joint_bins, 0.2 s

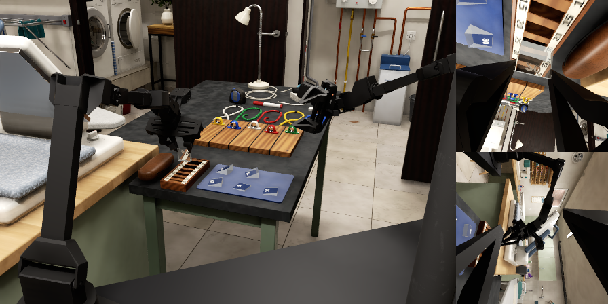R joints 19 25 94 91 90 -45, 418 -135 1064, -30 95 1, -26 -10 96, 66. L joints 32 24 83 6 38 -8, 543 148 954, 45 -36 -82, 60 80 -3, 36. Camera -524 381 1391, 87 -30 -38, -32 -95 0

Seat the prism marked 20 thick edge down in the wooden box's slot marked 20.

128 128 128 128 128 128 255 128 129 131 128 123 126 124
